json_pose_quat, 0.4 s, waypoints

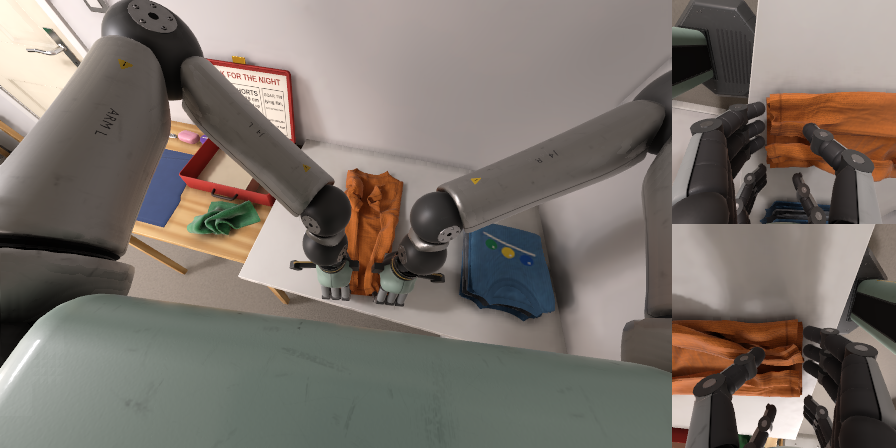R 311 -95 54, 5 9 -99, -100 -3 -6, 44, tips 0 -32 145, 23 30 147, 0 30 146, -23 30 146. L 306 21 58, 6 -11 -99, 100 3 6, 44, tips 0 31 145, 23 -30 147, 0 -30 147, -23 -30 147. Base. Camera 122 8 651, 50 6 -86, 12 -99 0
{"right": {"position": [0.311, -0.095, 0.054], "rotation": [0.052, -0.716, 0.696, 0.013], "gripper": 0.044, "thumb": [0.000, -0.032, 0.145], "index": [0.023, 0.030, 0.147], "middle": [0.000, 0.030, 0.146], "ring": [-0.023, 0.030, 0.146]}, "left": {"position": [0.306, 0.021, 0.058], "rotation": [0.061, 0.697, 0.714, -0.020], "gripper": 0.044, "thumb": [0.000, 0.031, 0.145], "index": [0.023, -0.030, 0.147], "middle": [0.000, -0.030, 0.147], "ring": [-0.023, -0.030, 0.147]}, "base": [0.000, 0.000, 0.000]}

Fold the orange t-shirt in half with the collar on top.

{"right": {"position": [0.307, -0.093, 0.020], "ring": [-0.023, 0.029, 0.146]}, "left": {"position": [0.303, 0.020, 0.027], "rotation": [0.061, 0.694, 0.717, -0.020], "thumb": [0.000, 0.032, 0.145], "index": [0.023, -0.029, 0.147], "middle": [0.000, -0.029, 0.147], "ring": [-0.023, -0.029, 0.147]}}
